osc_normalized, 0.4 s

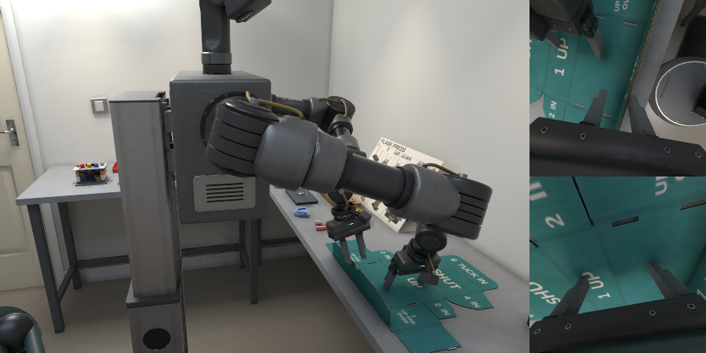R 555 -38 17, -1 35 -94, -100 -3 0, 96. L 432 24 78, 24 -20 -95, -97 -8 -23, 35. Base. Camera 0 -820 624, 18 93 -32, 98 -19 0

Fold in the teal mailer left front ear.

[0.000, 0.000, 0.000, 0.000, 0.000, 0.000, -0.75, -0.155, 0.057, 0.098, -0.028, 0.118, -0.028, 0.45, 0.000, 0.000, 0.000]
